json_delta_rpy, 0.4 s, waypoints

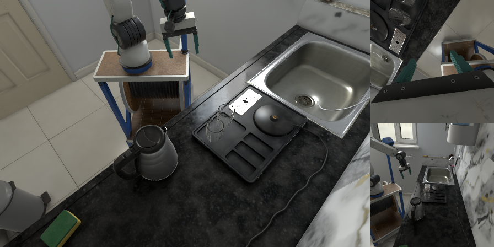R 525 253 266, 7 14 -99, 7 -99 -14, 86. Camera 1160 293 711, -58 -5 -81, -3 100 -4

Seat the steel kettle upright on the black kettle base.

{"arm": {"position": {"x": 85.6, "y": -80.7, "z": -19.7}, "rotation": {"roll": 10.0, "pitch": -8.5, "yaw": 3.7}, "grip": 0.65}}
